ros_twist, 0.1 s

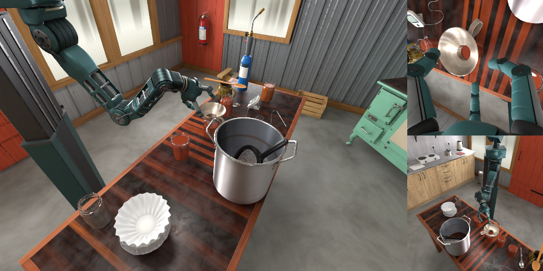R 568 -108 221, 41 16 -90, -82 -36 -44, 85, tips 0 -78 152, 32 18 152, -32 19 152. Camera 400 -832 708, 19 73 -66, 97 -24 1

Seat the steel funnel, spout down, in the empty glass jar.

twist: {linear: {x: -0.032, y: 0.038, z: -0.065}, angular: {x: 0.06, y: 0.01, z: 0.20}}
gripper: {position: 0.085}
thumb: {thumb_x: 0.000, thumb_y: 0.000, thumb_z: 0.000}
index: {index_x: 0.000, index_y: 0.000, index_z: 0.000}
middle: {middle_x: 0.000, middle_y: 0.000, middle_z: 0.000}
